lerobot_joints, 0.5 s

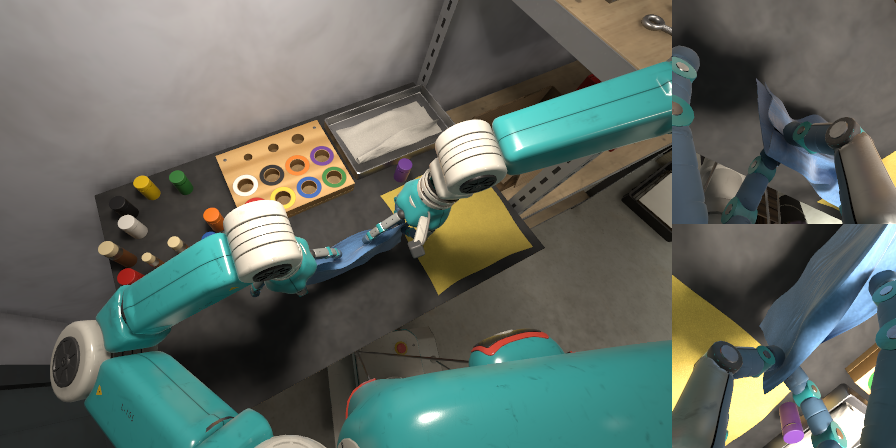R joints 117 22 -97 97 111 -57 73, 371 69 120, 4 14 -99, 94 32 9, 1, tips 0 -9 121, 76 0 121, 0 5 119, -75 0 122. L joints 36 57 -15 144 -94 115 94, 303 266 117, 10 -10 -99, 95 31 6, 0, tips 0 9 121, 76 0 122, 0 -5 119, -76 0 122. Torso joints 398. Base. Camera 157 237 642, 40 -8 -91, -12 -99 4
{"right_j1.pos": 116.6, "right_j2.pos": 21.5, "right_j3.pos": -96.9, "right_j4.pos": 96.9, "right_j5.pos": 110.6, "right_j6.pos": -57.4, "right_j7.pos": 72.9, "right_grip.pos": 1, "right_thumb_x.pos": 0.0, "right_thumb_y.pos": -8.8, "right_thumb_z.pos": 120.5, "right_index_x.pos": 75.6, "right_index_y.pos": 0.0, "right_index_z.pos": 121.4, "right_middle_x.pos": 0.0, "right_middle_y.pos": 5.4, "right_middle_z.pos": 119.1, "right_ring_x.pos": -75.2, "right_ring_y.pos": 0.0, "right_ring_z.pos": 121.5, "left_j1.pos": 35.8, "left_j2.pos": 57.1, "left_j3.pos": -15.1, "left_j4.pos": 144.0, "left_j5.pos": -94.5, "left_j6.pos": 114.8, "left_j7.pos": 93.7, "left_grip.pos": 0, "left_thumb_x.pos": 0.0, "left_thumb_y.pos": 8.7, "left_thumb_z.pos": 120.5, "left_index_x.pos": 75.6, "left_index_y.pos": 0.0, "left_index_z.pos": 121.6, "left_middle_x.pos": 0.0, "left_middle_y.pos": -4.8, "left_middle_z.pos": 119.0, "left_ring_x.pos": -75.8, "left_ring_y.pos": 0.0, "left_ring_z.pos": 121.8, "t1.pos": 398.5, "forward.pos": 0.0, "left.pos": 0.0, "turn_left.pos": 0.0}

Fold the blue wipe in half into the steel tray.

{"right_j1.pos": 117.3, "right_j2.pos": 25.0, "right_j3.pos": -94.9, "right_j4.pos": 97.9, "right_j5.pos": 111.7, "right_j6.pos": -57.4, "right_j7.pos": 71.1, "right_grip.pos": 0, "right_thumb_x.pos": 0.0, "right_thumb_y.pos": -2.1, "right_thumb_z.pos": 116.9, "right_index_x.pos": 75.6, "right_index_y.pos": 0.0, "right_index_z.pos": 121.7, "right_middle_x.pos": 0.0, "right_middle_y.pos": -3.9, "right_middle_z.pos": 113.4, "right_ring_x.pos": -75.4, "right_ring_y.pos": 0.0, "right_ring_z.pos": 121.8, "left_j1.pos": 40.1, "left_j2.pos": 62.3, "left_j3.pos": -14.4, "left_j4.pos": 143.6, "left_j5.pos": -89.4, "left_j6.pos": 110.0, "left_j7.pos": 94.5, "left_grip.pos": 0, "left_thumb_x.pos": 0.0, "left_thumb_y.pos": 2.1, "left_thumb_z.pos": 116.9, "left_index_x.pos": 75.8, "left_index_y.pos": 0.0, "left_index_z.pos": 122.2, "left_middle_x.pos": 0.0, "left_middle_y.pos": 4.2, "left_middle_z.pos": 113.7, "left_ring_x.pos": -75.7, "left_ring_y.pos": 0.0, "left_ring_z.pos": 122.0, "t1.pos": 397.2, "forward.pos": -0.1, "left.pos": 0.0, "turn_left.pos": 0.0}
